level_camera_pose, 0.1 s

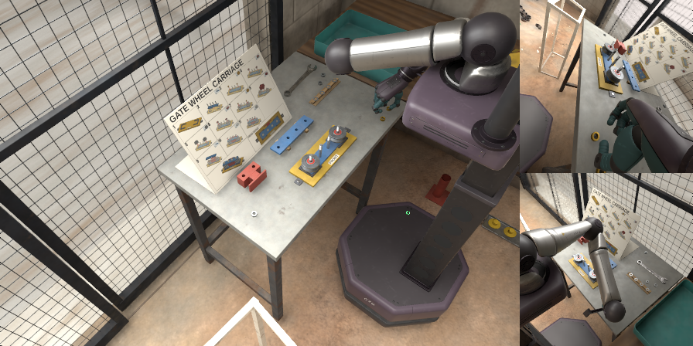R 385 1042 1007, 1 100 1, -94 1 -34, 16, tips 17 25 106, 17 68 108, 7 44 74, -10 40 66, -21 39 59. Base. Camera 1883, -5 81 59, 100 6 0
R596761502501600501406501466016t500500500i500500500m500500500r500500500l500500500 B500500500

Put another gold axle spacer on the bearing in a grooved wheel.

Rt501500500
